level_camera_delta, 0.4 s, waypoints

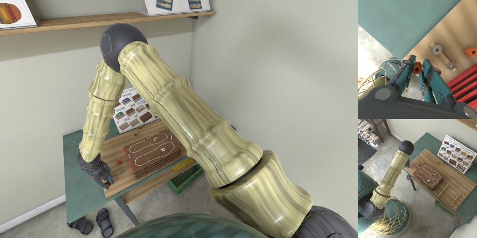R -377 766 344, -1 100 -1, 49 1 87, 19. Base. Camera 844, 0 67 74, 100 0 0

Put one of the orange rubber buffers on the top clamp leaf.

R552422593500549500496 B500500500
